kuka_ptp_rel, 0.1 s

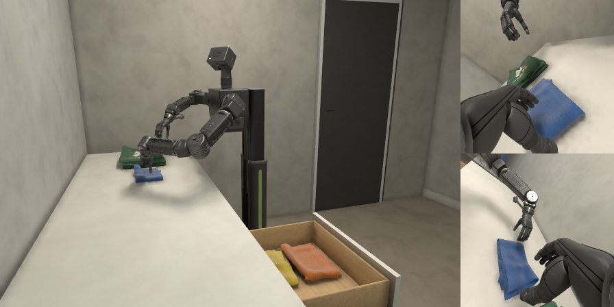R joints 98 84 -111 137 71 -31 12, 406 -194 1008, 14 15 -98, 66 72 21, 53, tips 13 7 105, 18 72 105, 3 73 105, -10 73 102, -24 75 92. L joints 49 32 -60 84 93 -62 -56, 507 47 882, -1 -15 -99, -1 99 -15, 70, tips 13 2 105, 18 -81 105, 4 -81 105, -10 -82 102, -24 -81 89. Torso joints 760. Base. Camera 540 1777 1372, -26 -93 -24, -96 28 -2

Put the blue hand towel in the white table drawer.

R: GRIP(53.6)
L: PTP_REL {A1 -0.68, A2 -1.30, A3 -0.12, A4 -2.26, A5 -0.18, A6 0.63, A7 -1.67}
L: GRIP(70.4)
